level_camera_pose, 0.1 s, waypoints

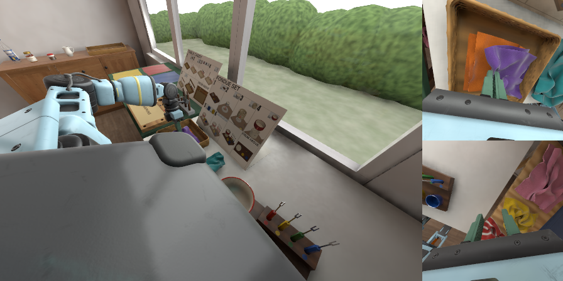R 439 291 -93, 8 99 6, 99 -7 -15, 40. L -166 494 546, 13 97 -20, 57 -24 -79, 3. Base. Head 54 46. Camera 550, 0 72 70, 100 0 0
R610573227508599506599493485040 L459623387513597480557476421003 B500500500 E500500

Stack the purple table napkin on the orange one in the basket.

R610573227508600505598493484040 L456626391509598485558483420000 B501499500 E497499
